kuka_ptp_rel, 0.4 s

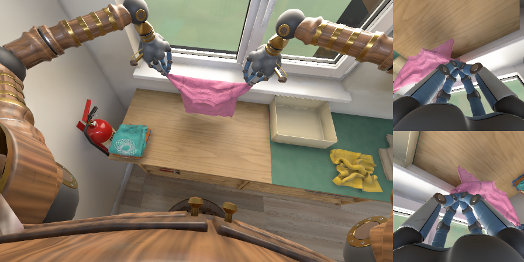R joints 44 87 -97 101 85 -73 -21, 721 -148 1223, 11 15 -98, 17 97 17, 1, tips 0 -9 179, 9 1 181, 1 12 180, -11 3 180. L joints 55 81 -91 101 82 -80 -30, 723 265 1223, 11 -15 -98, -24 96 -17, 0, tips 0 9 180, 11 2 183, -1 -11 182, -12 -1 182. Torso joints 603. Base. Camera 104 11 1828, 46 7 -88, 15 -99 0

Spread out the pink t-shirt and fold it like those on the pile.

R: PTP_REL {A1 -0.06, A2 0.28, A3 0.18, A4 0.02, A5 0.31, A6 -0.13, A7 0.04}
R: GRIP(0.0)
L: PTP_REL {A1 -0.04, A2 0.39, A3 0.06, A4 -0.08, A5 0.41, A6 0.01, A7 -0.05}
SET_torso({t1 -39.5})
